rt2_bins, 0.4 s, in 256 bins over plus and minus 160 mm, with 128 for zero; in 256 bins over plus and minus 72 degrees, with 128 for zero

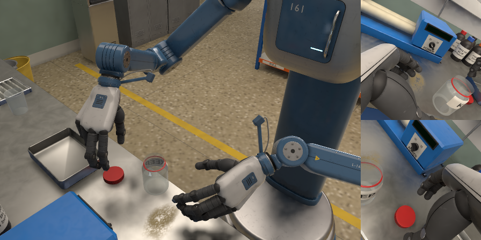R 718 -283 949, 1 1 -100, 90 43 1, 95, tips 22 8 176, 34 124 178, 9 125 178, -14 57 94, -31 55 84. L 631 -41 922, 27 -84 -48, -95 -31 0, 120, tips 21 4 177, 30 -137 178, 6 -137 178, -18 -138 173, -40 -138 150. Camera 1080 351 1589, -58 -55 -60, -69 73 -1

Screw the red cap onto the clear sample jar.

0 130 129 121 128 128 128 93 128 132 128 128 124 128 128 124 128 128 128 128 128 128 128 131 120 126 128 128 128 44 128 124 128 128 131 128 128 132 128 128 132 128 128 129 129
